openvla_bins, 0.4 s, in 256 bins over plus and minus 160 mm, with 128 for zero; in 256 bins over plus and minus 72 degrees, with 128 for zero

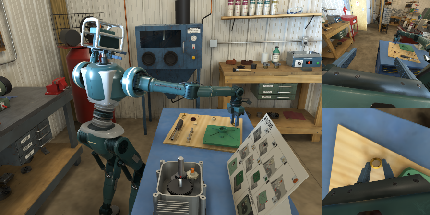R 458 97 1499, 4 93 37, 37 33 -87, 33. L -289 -390 1801, 97 23 -3, -15 48 -87, 110. Base. Camera 682, -4 -93 -37

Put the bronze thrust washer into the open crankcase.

127 121 126 128 128 128 0 128 128 128 128 128 128 255 128 128 128
